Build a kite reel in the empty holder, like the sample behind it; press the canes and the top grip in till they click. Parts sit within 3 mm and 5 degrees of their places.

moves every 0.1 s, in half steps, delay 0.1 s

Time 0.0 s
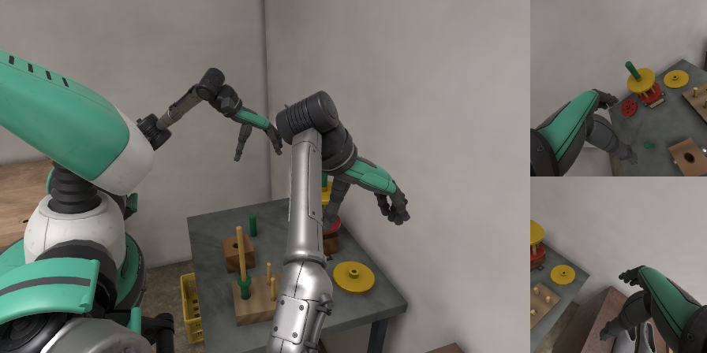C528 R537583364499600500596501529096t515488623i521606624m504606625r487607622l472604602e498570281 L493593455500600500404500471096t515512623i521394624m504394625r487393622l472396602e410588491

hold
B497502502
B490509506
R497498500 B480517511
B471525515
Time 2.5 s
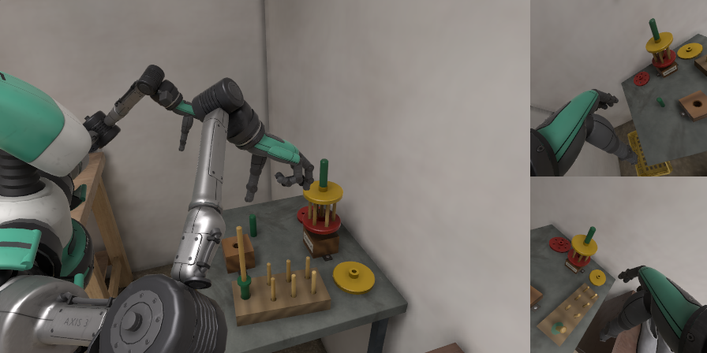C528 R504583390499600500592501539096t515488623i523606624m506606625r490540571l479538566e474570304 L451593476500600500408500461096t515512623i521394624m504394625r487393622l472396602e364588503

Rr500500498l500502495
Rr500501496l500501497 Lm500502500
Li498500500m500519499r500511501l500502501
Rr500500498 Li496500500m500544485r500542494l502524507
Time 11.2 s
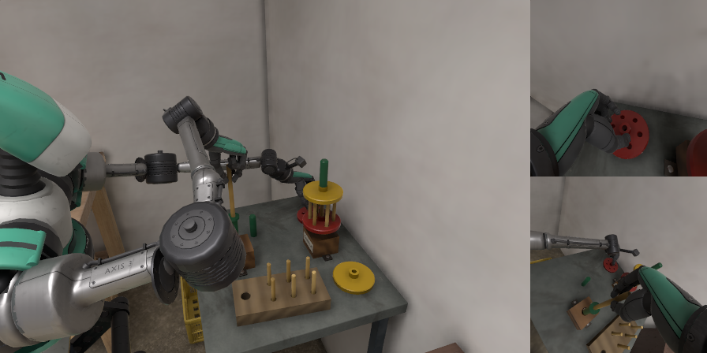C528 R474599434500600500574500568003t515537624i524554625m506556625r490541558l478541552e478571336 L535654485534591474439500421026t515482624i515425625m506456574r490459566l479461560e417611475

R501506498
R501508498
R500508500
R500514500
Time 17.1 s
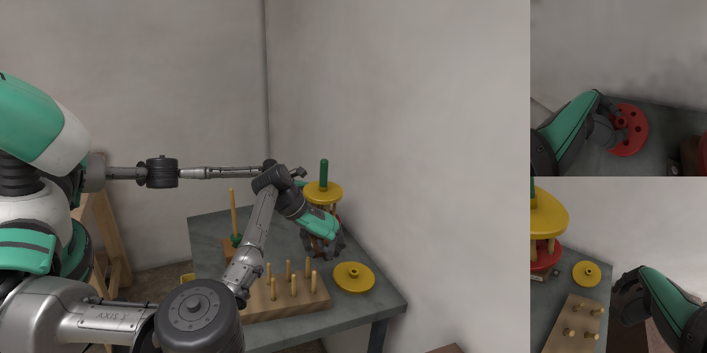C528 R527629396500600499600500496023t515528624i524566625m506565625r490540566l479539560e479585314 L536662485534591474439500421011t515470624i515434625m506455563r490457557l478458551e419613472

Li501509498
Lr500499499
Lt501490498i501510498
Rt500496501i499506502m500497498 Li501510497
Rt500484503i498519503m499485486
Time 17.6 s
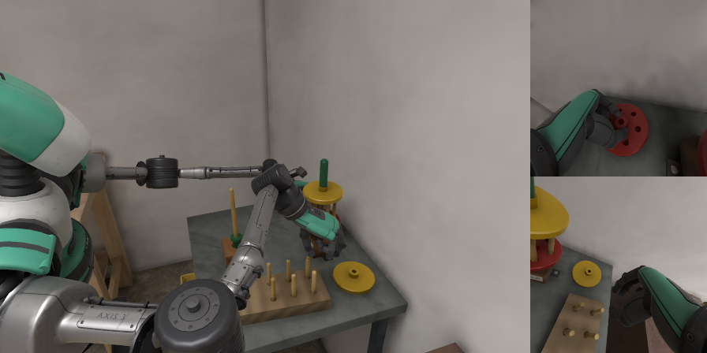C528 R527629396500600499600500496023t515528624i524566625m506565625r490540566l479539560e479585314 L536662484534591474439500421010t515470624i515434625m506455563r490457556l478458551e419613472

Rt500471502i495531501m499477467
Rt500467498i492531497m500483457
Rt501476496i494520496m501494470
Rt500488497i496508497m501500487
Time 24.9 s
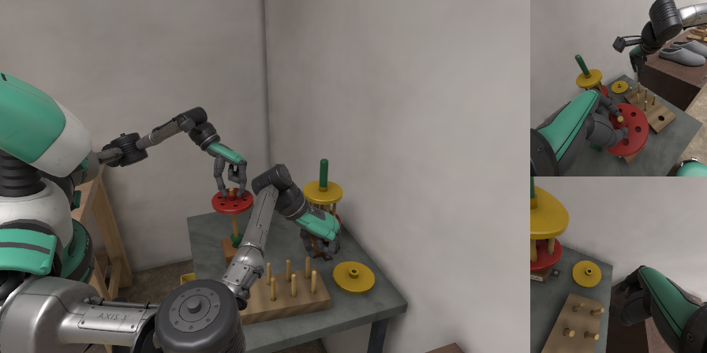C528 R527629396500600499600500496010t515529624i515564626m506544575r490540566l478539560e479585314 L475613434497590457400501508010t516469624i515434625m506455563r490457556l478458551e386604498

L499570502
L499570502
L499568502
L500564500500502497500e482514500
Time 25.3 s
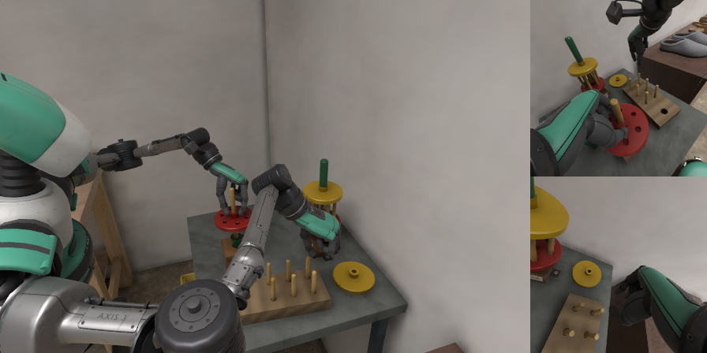C528 R527629396500600499600500496010t515529624i515564626m506544575r490540566l478539560e479585314 L475629434497590457400501508010t516469624i515434625m506455563r490457556l478458551e380611498

L500550500
L500536500t501484494
L498526499
L500522500
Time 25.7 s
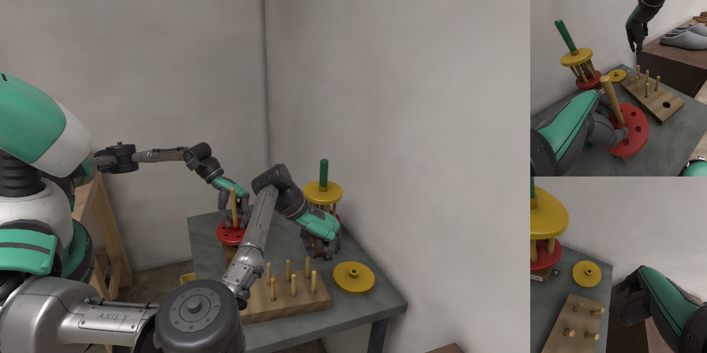C528 R527629396500600499600500496010t515529624i515564626m506544575r490540566l478539560e479585314 L475637434498590457400502509009t516469624i515434625m506455563r490457556l478458551e378612498

L500512500
hold
hold
R497504500497500500500 L500498500t501488497i502512497
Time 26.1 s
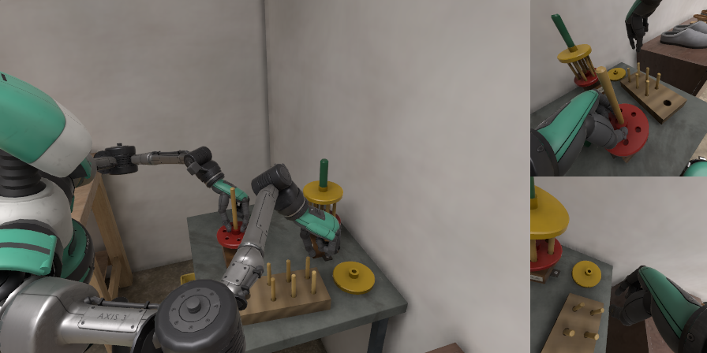C528 R527629396500600499600500496010t515529624i515564626m506544575r490540566l478539560e479585314 L475639434498590457400502509009t515469623i515434625m506455563r490457556l478458551e378613498

R496508502492500501500 Lt500496499i500504499
R496510502486500501500 Lt500501500i500499500
R496512502483500501500 Lt500501500i500499500
R493516502482500500500 Lt500502500i500498500
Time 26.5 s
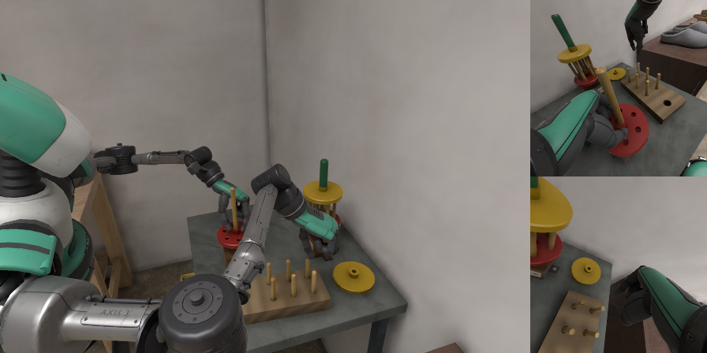C528 R527630395500600493600500496010t515529624i515564626m506544575r490540566l478539560e479585316 L475639434498590457400502509012t515470624i515432626m506455563r490457556l478458551e378613498

R490518502480500501500 L499496502t500502500i500498500
R490520502479500500500 L499484510t500506500i500495500m500500502r500501501l500501501
R492522501476500500500 L502472523t500499501i500504500m500501511r500503510l501503509
R493520502479500500500 L503458540503500500500t500498500
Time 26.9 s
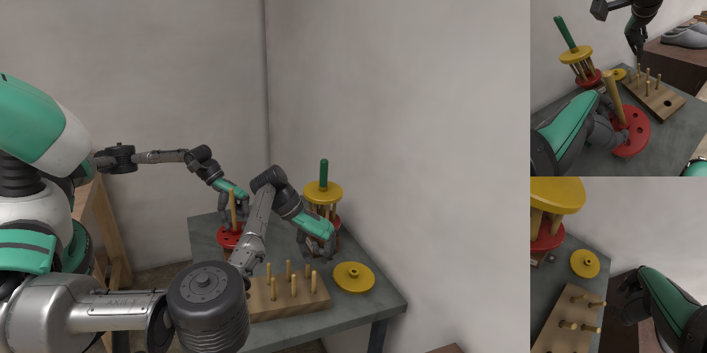C528 R525634395499598479600500496010t515529624i515564626m506544575r490540566l478539560e480585322 L475637435498590457400502509017t515474624i515429626m506456564r490457557l478459551e378613498

R493516502483500501500 L505448555506500500500t500491499i501510498m500500506r500501505l501501505
R494512500486500501500 L508438570513500501500t500499500i500502500m500500502r500500502l500500502
R494510500489500501500 L511434584518500500500t501495499i501506499l500499500
L512432590521500500500t500502501i500499501l500500501
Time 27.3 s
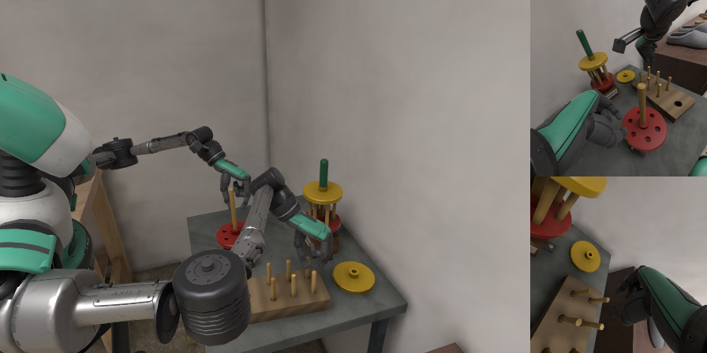C528 R524637395499594466600500496010t515529624i515564626m506544575r490540566l478539560e480585329 L477625450498593464400501509007t515469624i515437625m507457573r490460565l479461559e378607500

L512434593520500499500
L513434591518500497500
L515434593517500499500t500501500
L514434594518500500500e521464500
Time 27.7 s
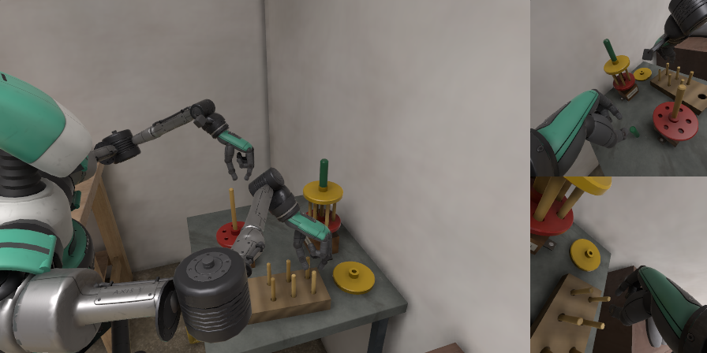C528 R524638395498594466600500496010t515529624i515564626m506544575r490540566l478539560e480585329 L479614467499597475400502509009t515470625i516436626m507457574r490460566l479461560e380602500

L512434593518500500500e523462498
R500500500 L512436590520500499500e524462497
L513442583520500499500
L510452567520500499500
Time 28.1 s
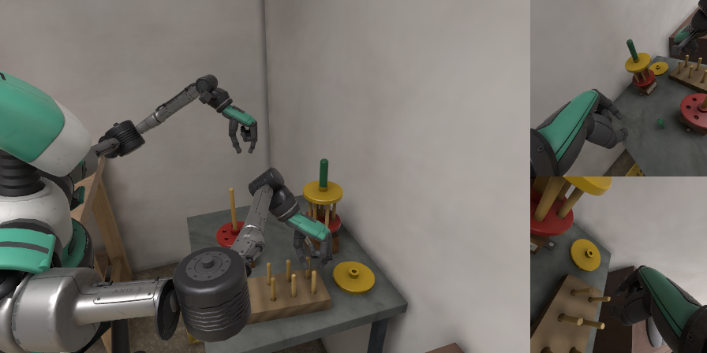C528 R524638395498594466600500496010t515529624i515564626m506544575r490540566l478539560e480585329 L482601486499599487400501509009t515471624i516436626m507457574r490460566l479461560e384595500

L506462548517500499500
L502474531514498499500
L503482518511498499500
L502492510
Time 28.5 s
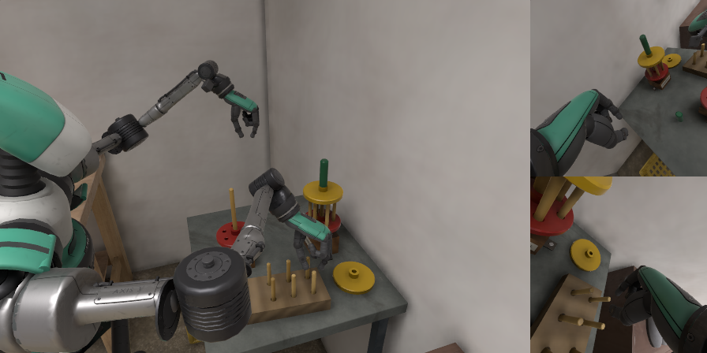C528 R524638395498594466600500496010t515529624i515564626m506544575r490540566l478539560e480585329 L484594496500600498400500508009t515471624i516436626m507457574r490460566l479461560e388590499

hold
hold
hold
R502512501500502500500
R502526501
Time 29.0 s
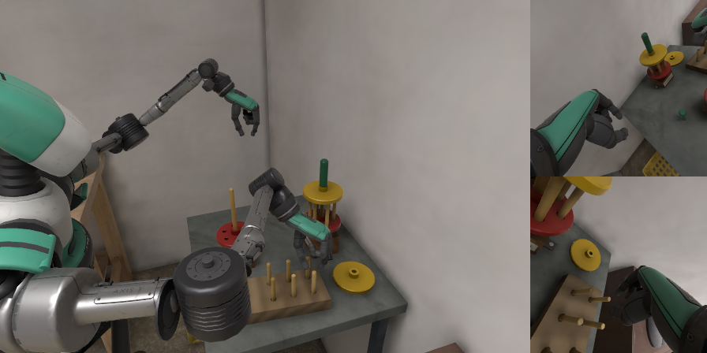C528 R524638395498594466600500496010t515529624i515564626m506544575r490540566l478539560e480585329 L484593497500600500400500508009t515471624i516436626m507457574r490460566l479461560e389589499

R502538501
R502540501t500503500i500497500
R499538502t500505500i500495500
R499530502i501495500 L498498499
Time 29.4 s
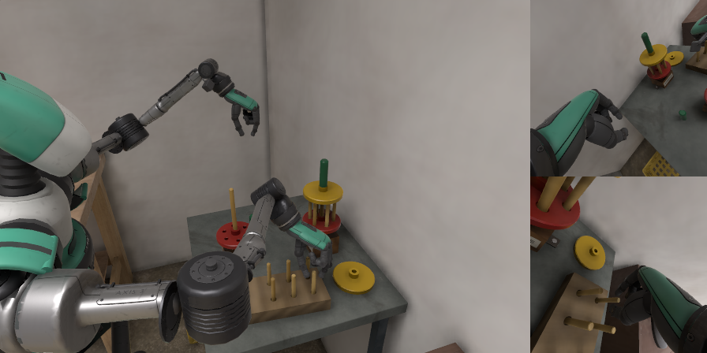C528 R524646396498594466600500495006t515531624i515562626m506544575r490540566l478539560e480588331 L484593497500600500400500508009t515471624i516436626m507457574r490460566l479461560e389590499

R500516500t500504500i501494500
R500506500t500504500i501495500
Ri500494500
Rt500501499i500497499m500500499r500500499
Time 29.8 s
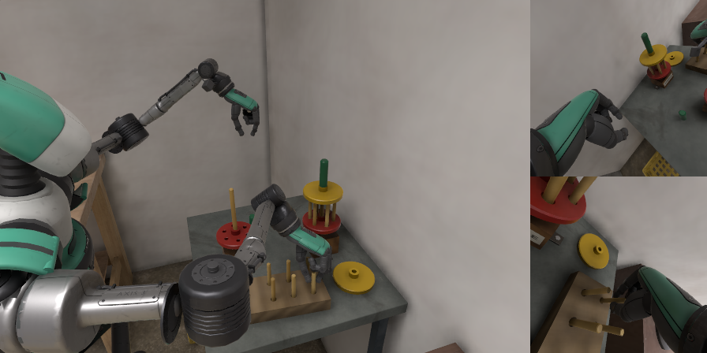C528 R524649396498594466600500495001t515535625i516557626m506544575r490540566l478539560e480589331 L484593497500600500400500508009t515471624i516436626m507457574r490460566l479461560e389589499

Rt500502499i500497498m500500498r500500498l501500499
Rm500500497r500500497l501500498
Rm500500497
Rr500501498l500500498
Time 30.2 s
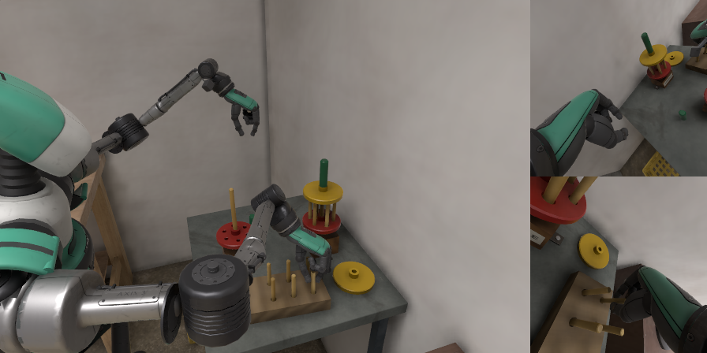C528 R524649396498594466600500495001t515534624i516556625m506544572r490540564l479539558e480589331 L484593497500600500400500508009t515471624i516436626m507457574r490460566l479461560e389590499

hold
R500490500
R500474500
R498456499
R497442500
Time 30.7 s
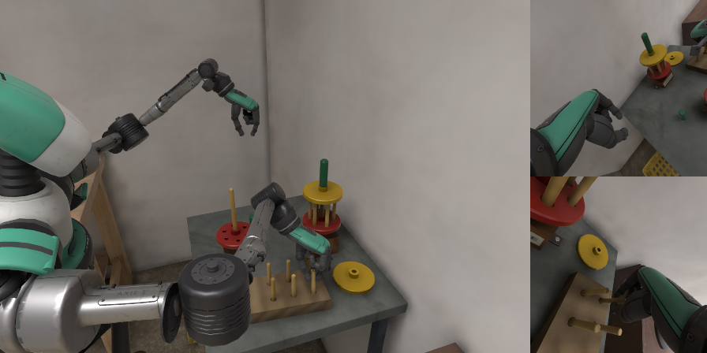C528 R524646396498594466600500495001t515534624i516556625m506544571r490541563l479540557e480588330 L484593497500600500400500508009t515471624i516436626m507457574r490460566l479461560e389589499

R491428511
R476418527
R459420547500498500500
R445432563e489456552
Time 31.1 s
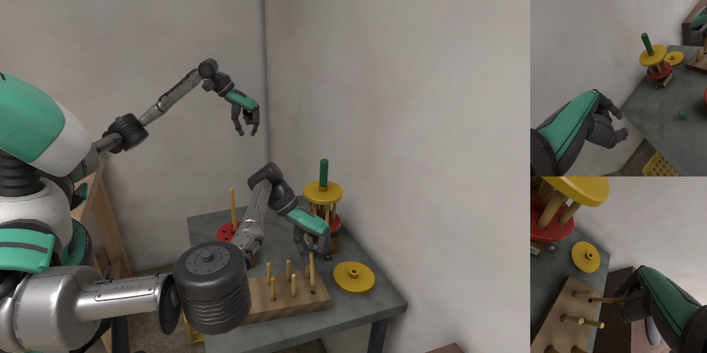C528 R522633398498594466600500495001t515534624i516556625m506544571r490541563l479540557e480583332 L484593497500600500400500508009t515471624i516436626m507457574r490460566l479461560e389589499

R433448574500498500500e482442566
R426460582500498500500e472432574
R423470582500498500500e469446579
R422478583500498500500e467470580
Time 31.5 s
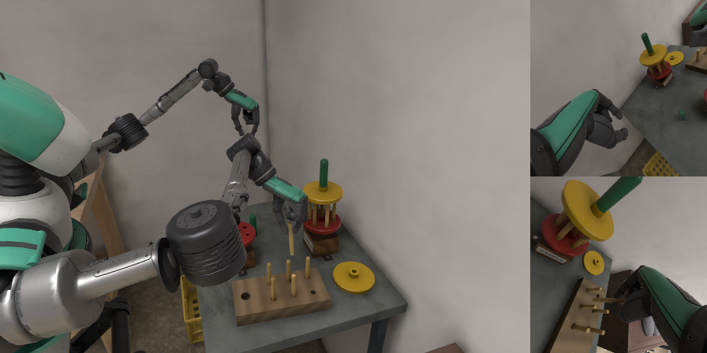C528 R508621414499594466600500497001t515534624i516556625m506544571r490541563l479540557e475569348 L484593497500600500400500508009t515471624i516436626m507457574r490460566l479461560e389590499

R422484583500498500500e467494580
R419490583e465508583
R420496579500498500500
R423502573
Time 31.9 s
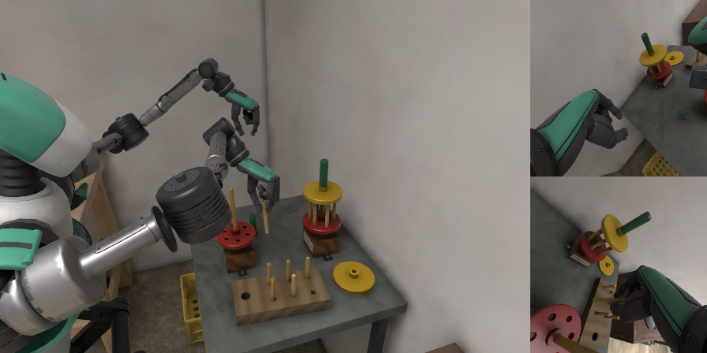C528 R494618429500594466600500498001t515534624i516556625m506544571r490541563l479540557e470569361 L484593497500600500400500508009t515471624i516436626m507457574r490460566l479461560e389589499

R435506560500498500500
R452510540
R472508520502498501500
hold
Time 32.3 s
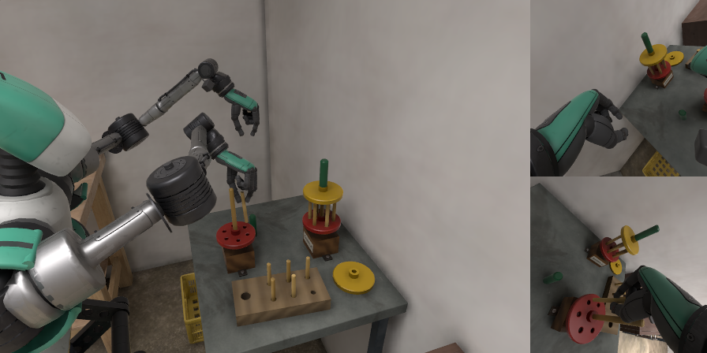C528 R480620442500594465600499499001t515534624i516556625m506544571r490541563l479540557e462571374 L484593497500600500400500508009t515471624i516436626m507457574r490460566l479461560e389589499

hold
hold
hold
R500508494
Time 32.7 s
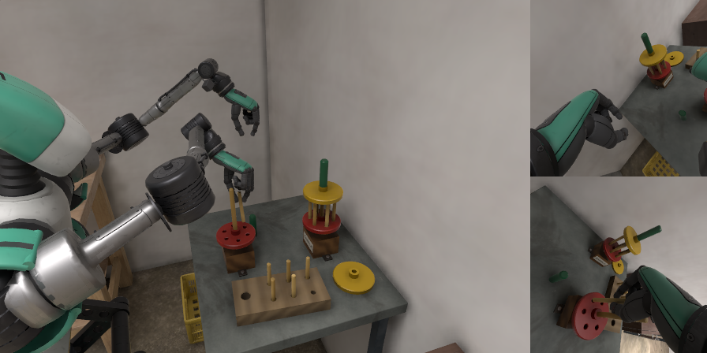C528 R479620442500594466600500500001t515534624i516556625m506544571r490541563l479540557e462571374 L484593497500600500400500508009t515471624i516436626m507457574r490460566l479461560e389589499

R501514493
R502514491
R504510493
R504508493
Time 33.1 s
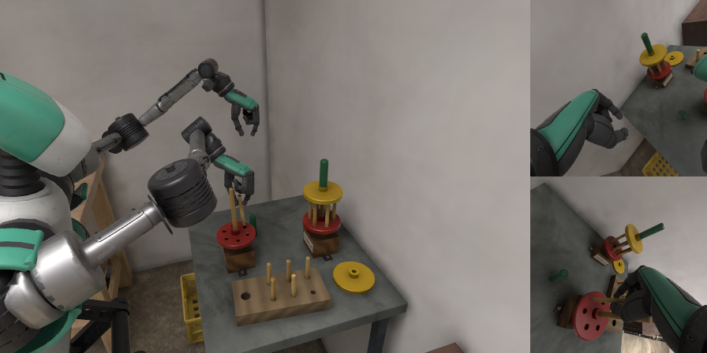C528 R480622441500594466600500500001t515534624i516556625m506544571r490541563l479540557e463571373 L484593497500600500400500508009t515471624i516436626m507457574r490460566l479461560e389589499

R502508494
R501506496
R501506498
R506508502
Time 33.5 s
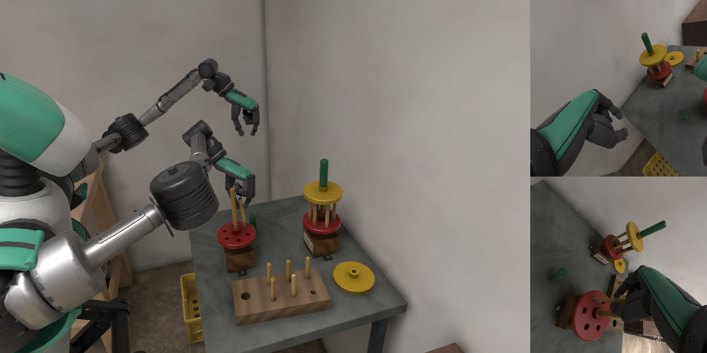C528 R480624440500594466600500500001t515534624i516556625m506544571r490541563l479540557e464572372 L484593497500600500400500508009t515471624i516436626m507457574r490460566l479461560e389589499

R509508505500500503500
R507506504
hold
hold
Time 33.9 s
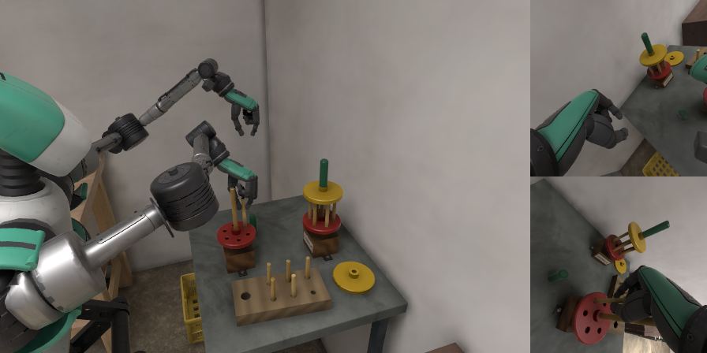C528 R482625441499594466600501500001t515534624i516556625m506544571r490541563l479540557e464573372 L484593497500600500400500508009t515471624i516436626m507457574r490460566l479461560e389589499

hold
R500504500i500499500
R502508501
R503512503t501502500
R502512501
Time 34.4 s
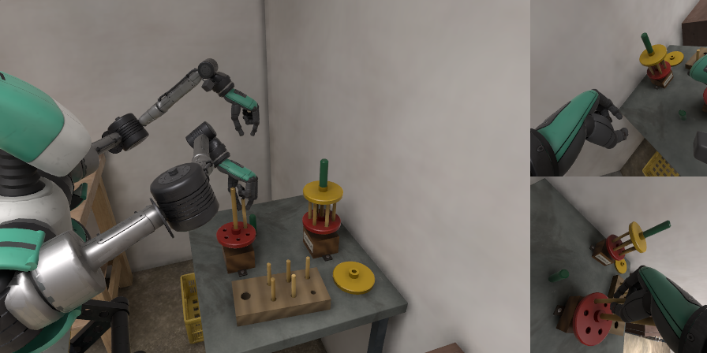C528 R482626441499594466600501500001t515534624i516556625m506544570r490541563l479540557e464573372 L484593497500600500400500508009t515471624i516436626m507457574r490460566l479461560e389589499

R503512500r500500501l500500501
R503514500t501502499m500499502
R503516500
R501518498m500500503
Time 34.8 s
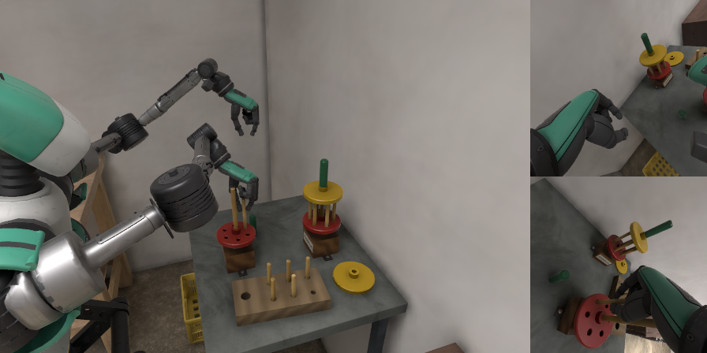C528 R482627442499594466600501500002t515532625i516555625m506544568r490541564l478540558e463574373 L484593497500600500400500508009t515471624i516436626m507457574r490460566l479461560e389589499

hold
Rt500503500m500500504
hold
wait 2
R504510495
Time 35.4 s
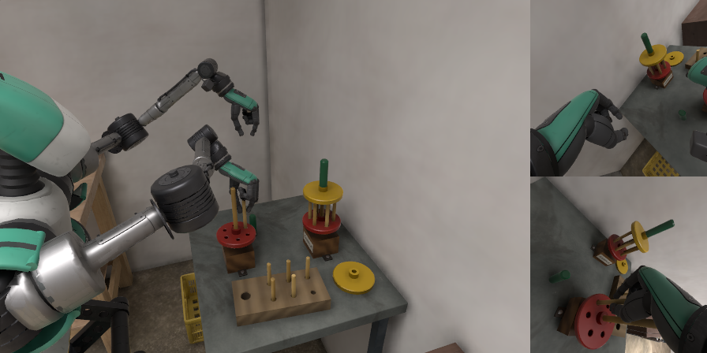C528 R482628441499594466600501500002t515532625i516555625m506544568r490541564l478540558e464574373 L484593497500600500400500508009t515471624i516436626m507457574r490460566l479461560e389589499

R509508492m500500503
R507504492t500502499i500502500r500500501l501500501
R501498496i499504500r500500502
R497492497t500498499i499509500l500500501
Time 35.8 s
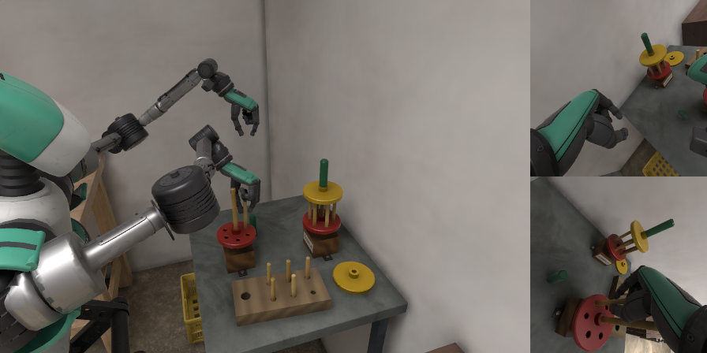C528 R483628441499594466600501500003t515531625i516556625m506544569r490541564l479539558e464574372 L484593497500600500400500508009t515471624i516436626m507457574r490460566l479461560e389590499

R497484497m500500503r500499501l500500501
R497472497t500497500m500500503
R496462499t500499500
R494452500m500500502
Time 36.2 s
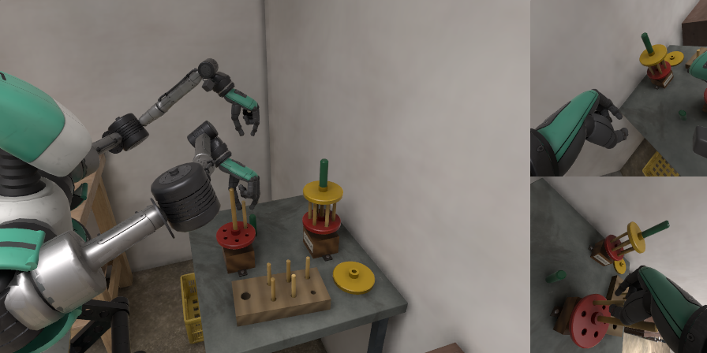C528 R483623440499594466600501500010t515529624i515564625m507544573r490540566l479539559e464572371 L484593497500600500400500508009t515471624i516436626m507457574r490460566l479461560e389589499

R494448500
R500460500500494500500m500499501
R507478498498490499500
R515494495498484499500
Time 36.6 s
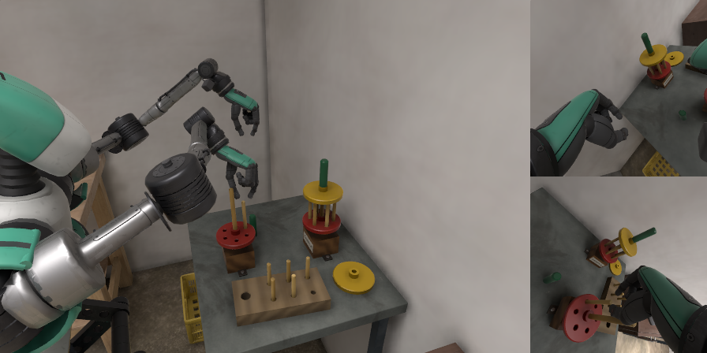C528 R482615440500594466600501502010t515529624i515564625m507544574r490540566l479539559e463568371 L484593497500600500400500508009t515471624i516436626m507457574r490460566l479461560e389589499

R518500492500482500500
R518502489500480500500
R517502486500482500500
R519504485500482500500
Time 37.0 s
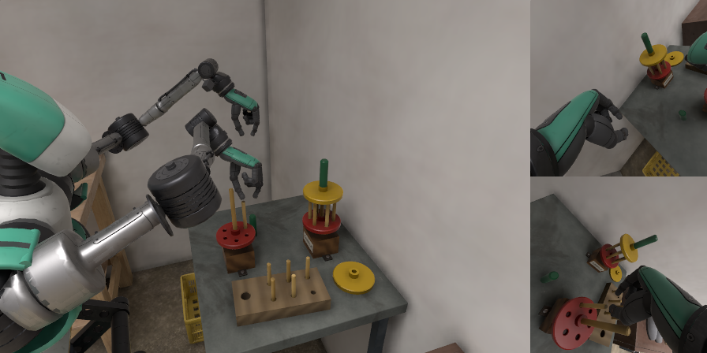C528 R486615438505594466599501516009t515529624i515564625m507543574r490540566l479539559e467567365 L484593497500600500400500508009t515471624i516436626m507457574r490460566l479461560e389589499

R520506483500482500500
R521508479500482500500
R524508476500482500500
R526510473500482500500
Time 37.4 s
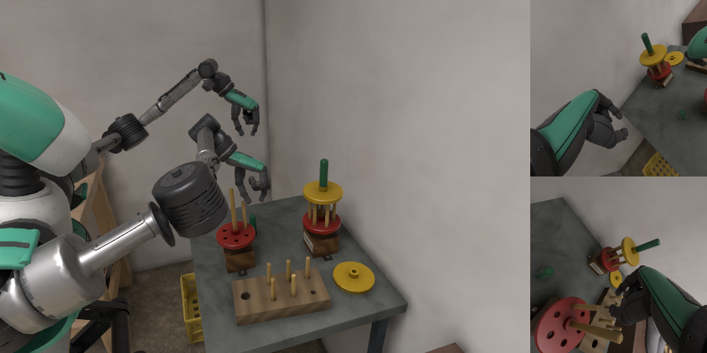C528 R491617434509594467596501529009t515529624i515564625m507543574r490540566l479539559e471567358 L484593497500600500400500508009t515471624i516436626m507457574r490460566l479461560e389589499

R529512470500480500500
R532516464500478500500
R534518458501474498500
R538524451501472498500
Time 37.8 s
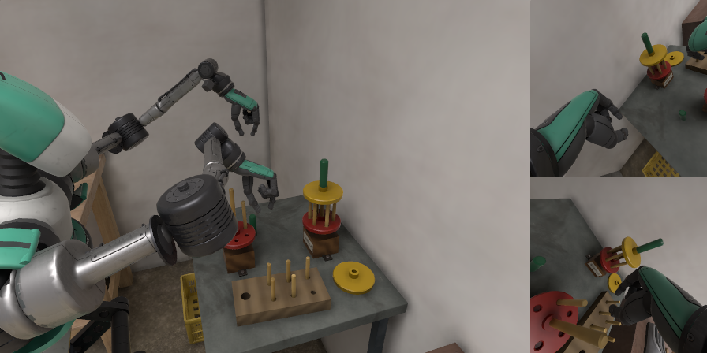C528 R497619429513594468591501541009t515529624i515564625m507543574r490540566l479539559e474567350 L484593497500600500400500508009t515471624i516436626m507457574r490460566l479461560e389589499

R540528445500470500500
R537530445500470500500
R531530450500472500500
R524530457500474500500
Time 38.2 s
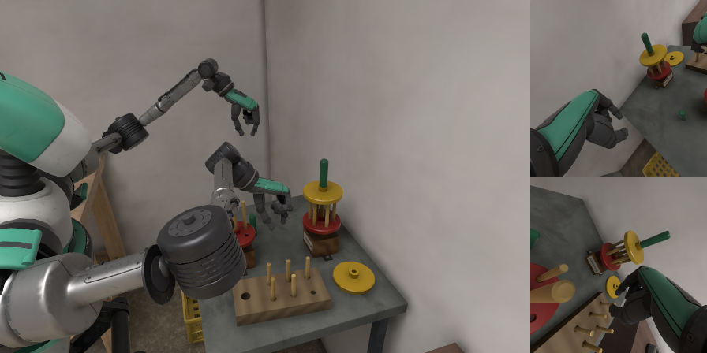C528 R504625418520594472581500559009t515529624i515564625m507543574r490540566l479539559e478570334 L484593497500600500400500508009t515471624i516436626m507457574r490460566l479461560e389589499

R519528463500476500500
R515528468500478500500
R511528470500480500500
R508526473500482500500
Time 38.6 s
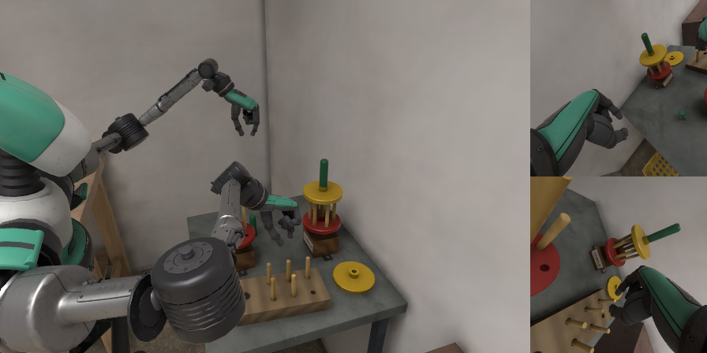C528 R508632410525594476569500573009t515529624i515564625m507543574r490540566l479539559e479575319 L484593497500600500400500508009t515471624i516436626m507457574r490460566l479461560e389589499

R504524477500486500500
R501524480500488500500
R499524483500490500500
R499516489
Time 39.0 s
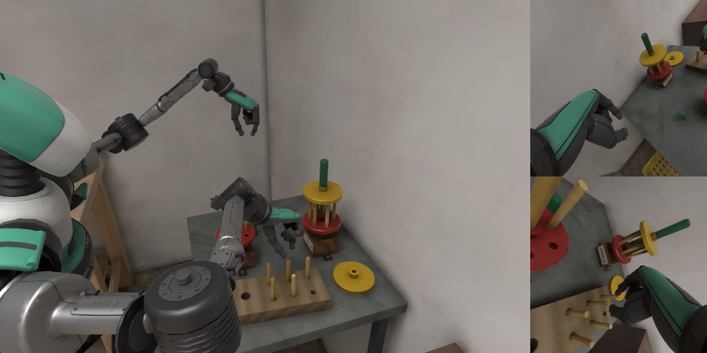C528 R509637406527594479562500579009t515529624i515564625m507543574r490540566l479539559e478577313 L484593497500600500400500508009t515471624i516436626m507457574r490460566l479461560e389589499

hold
hold
hold
R500512500
R498526499
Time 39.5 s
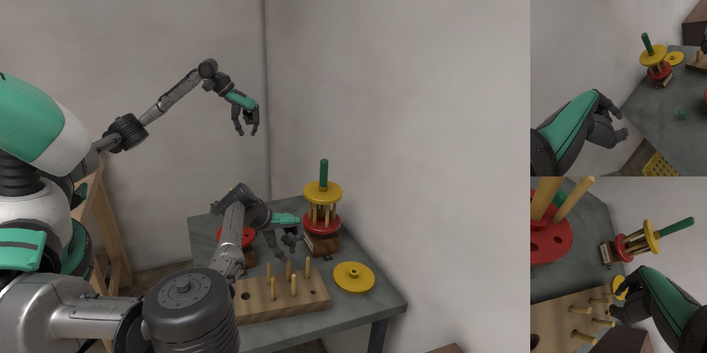C528 R509638406527594479561500579009t515529624i515564625m507543574r490540566l479539559e478578312 L484593497500600500400500508009t515471624i516436626m507457574r490460566l479461560e389589499

R498538499502500501500
R500542500t500503500i500499500
R500540500t500505500i500497500
R500532500
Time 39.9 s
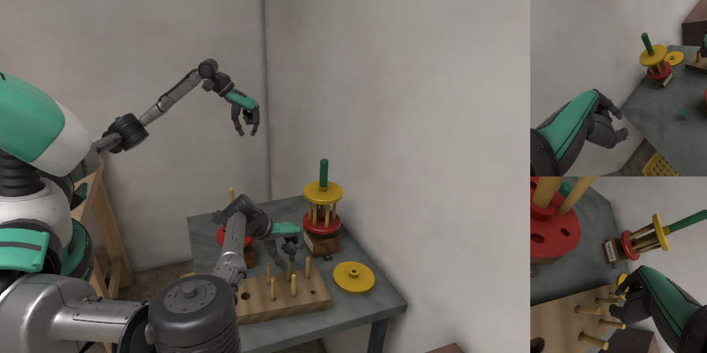C528 R509646406527594479561500579008t515531624i515564625m507543574r490540566l479539559e478581312 L484593497500600500400500508009t515471624i516436626m507457574r490460566l479461560e389589499

R500518500t500504500i500496500
Rt500504500i500496500
R498500499t500504500
Rt500504500i501496500
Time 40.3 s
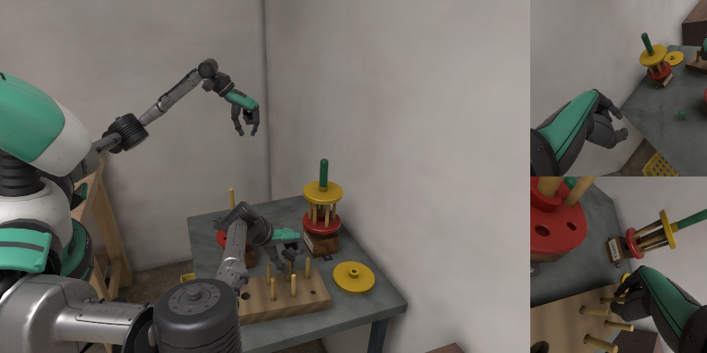C528 R509649406527594479561500579000t515536624i516559625m507543574r490540566l479539559e479583313 L484593497500600500400500508009t515471624i516436626m507457574r490460566l479461560e389589499

Rt500501499i500498499
Rt500502499m500500498r500501499l500500499
Rt500504499i500497499r500501498l500500498
Rm500500497
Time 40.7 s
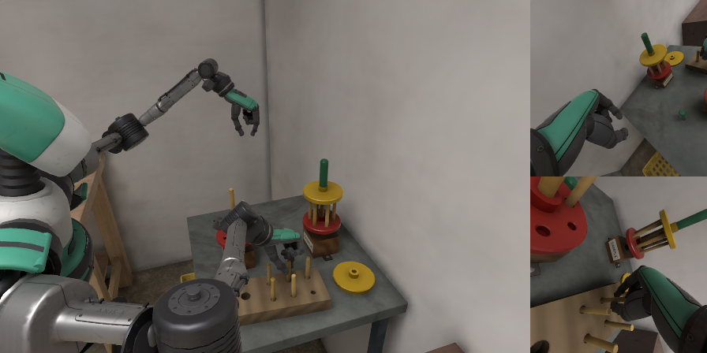C528 R509649405527594479561500579000t515536624i516558625m507543573r490540565l479539559e479583313 L484593497500600500400500508009t515471624i516436626m507457574r490460566l479461560e389589499

Rt500503499r500500498
R500490500
R500474500
R500458503
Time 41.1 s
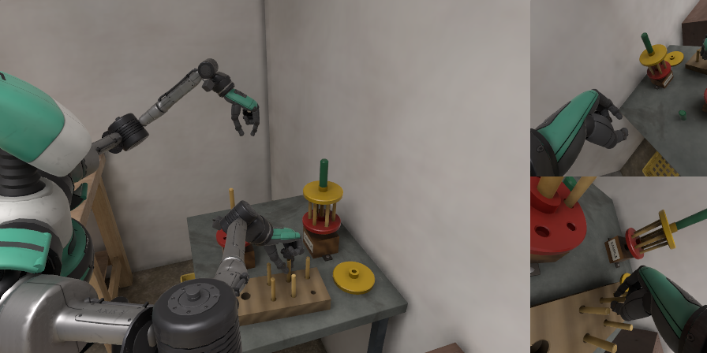C528 R509647405527594479561500579000t515537624i516558625m507543571r490541563l478539557e478582312 L484593497500600500400500508009t515471624i516436626m507457574r490460566l479461560e389589499

R500446506
R500440521500504500500
R498442548500510500500
R487446573500516500500
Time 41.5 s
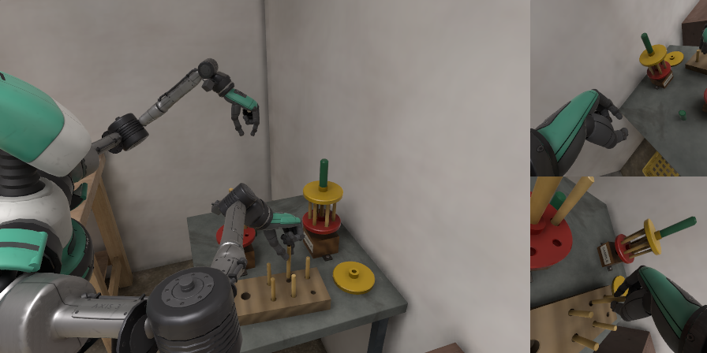C528 R509637408526594479563500578000t515537624i516558625m507543571r490541563l478539557e478579313 L484593497500600500400500508009t515471624i516436626m507457574r490460566l479461560e389589499

R473446585500518500500
R458444588498518499500
R446446586498518499500
R436450582501516498500
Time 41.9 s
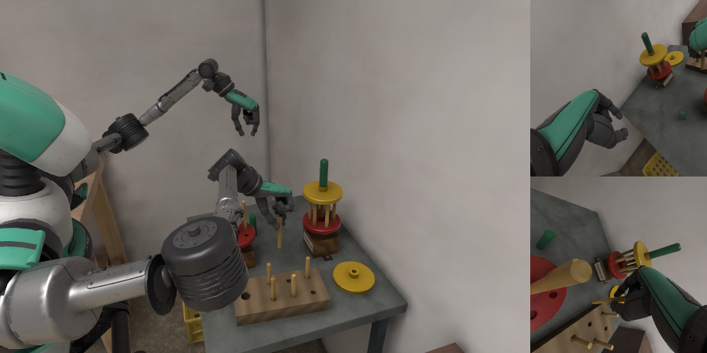C528 R503626425524594475572500570000t515537624i516558625m507543571r490541563l478539557e479573332 L484593497500600500400500508009t515471624i516436626m507457574r490460566l479461560e389589499

R432452578501516498500
R424460572500518500500
R415466567500520500500
R411482550500520500500
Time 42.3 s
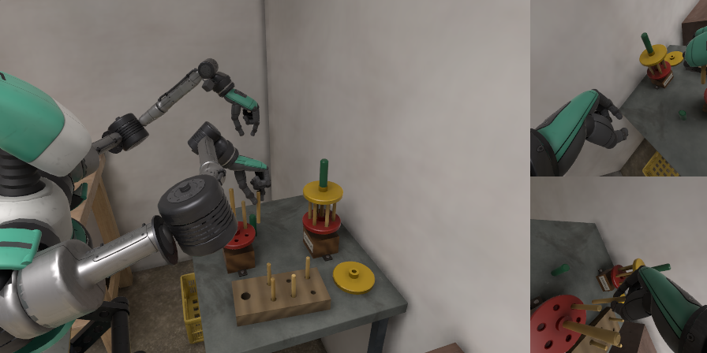C528 R489617440521594473580500560000t515537624i516558625m507543571r490541563l478539557e474568352 L484593497500600500400500508009t515471624i516436626m507457574r490460566l479461560e389589499

R410502527501520498500
R427518505500518500500
R451524489
R476518487500504500500
